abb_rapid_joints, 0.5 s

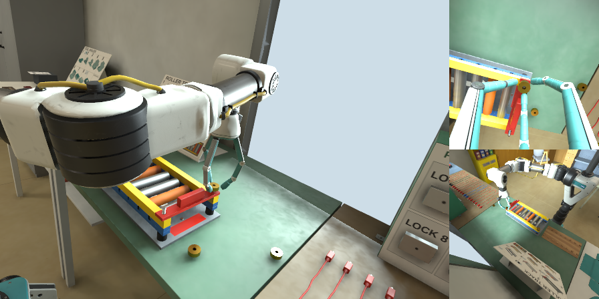R joints 101 60 -86 81 -89 99 -64, 584 -367 101, 0 0 -100, -8 -100 0, 34, tips 0 -23 199, 21 11 200, -20 12 199. Torso joints 280. Base. Camera 195 -814 453, 62 68 -38, 77 -61 16
MoveAbsJ [101.1,60.3,-86.4,81.4,-88.9,98.7,-64.1], vmax, fine, tool0;
g_MoveTo 34.1;
Set_thumb [0.0,-23.2,199.1];
Set_index [20.6,11.4,199.5];
Set_middle [-20.4,11.7,199.1];
Set_torso [280.3];
Set_base [0.0,0.0,0.0];

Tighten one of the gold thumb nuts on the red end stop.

MoveAbsJ [100.4,60.3,-85.6,81.5,-89.1,98.9,-137.2], vmax, fine, tool0;
g_MoveTo 33.9;
Set_thumb [0.0,-23.3,199.0];
Set_index [20.3,11.3,199.5];
Set_middle [-19.8,11.4,199.0];
Set_torso [281.3];
